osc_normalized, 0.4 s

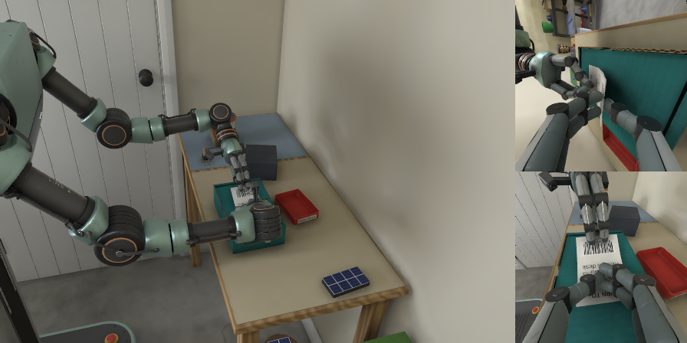R 615 -40 93, 11 87 -49, 99 -9 6, 0, tips 0 -3 144, 12 5 146, -12 4 145. L 615 38 108, 10 -81 -58, -1 58 -82, 0, tips 0 10 145, 12 -6 146, -12 -7 145. Base. Camera 335 -926 836, 26 79 -56, 96 -29 4

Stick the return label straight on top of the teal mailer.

[-0.004, -0.001, -0.014, 0.000, 0.000, 0.000, 0.99, 0.000, 0.000, 0.000, 0.000, 0.000, 0.000, 0.000, 0.000, 0.000, 0.000, -0.001, 0.004, 0.148, 0.003, -0.002, 0.65, 0.000, 0.076, 0.002, 0.000, -0.061, 0.000, 0.000, -0.055, 0.006, 0.000, 0.000, 0.000]
